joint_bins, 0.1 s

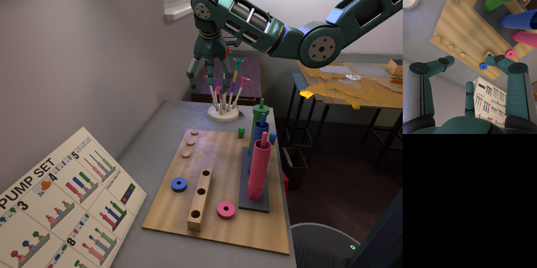R joints -24 39 79 -43 -109 -111, 560 135 293, 0 0 -100, -45 89 0, 69, tips 0 -43 152, 37 21 152, -37 22 153. Torso joints 840. Base. Camera 246 686 549, 44 -70 -56, -85 -52 -2

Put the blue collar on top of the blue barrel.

128 127 130 128 127 127 119 128 128 128 128 128 128 128 128 128 128 150 128 128
